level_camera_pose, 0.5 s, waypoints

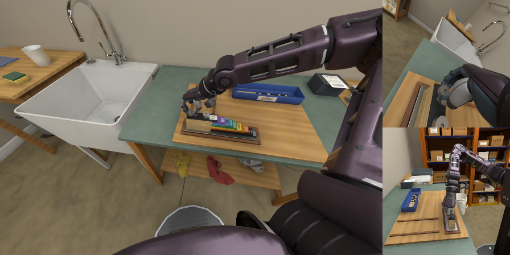R 1 346 346, 1 100 0, -87 1 49, 19, tips 13 24 104, 20 55 105, 5 56 105, -8 33 49, -18 33 45. Base. Camera 1304, 0 78 62, 100 0 0
R500586337501600500413501549019t500500500i500500500m500500500r500500500l500500500 B500500500

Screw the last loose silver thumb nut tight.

R500586337500600500475500597004t500512497i499493498m500494497r500501499l500501498
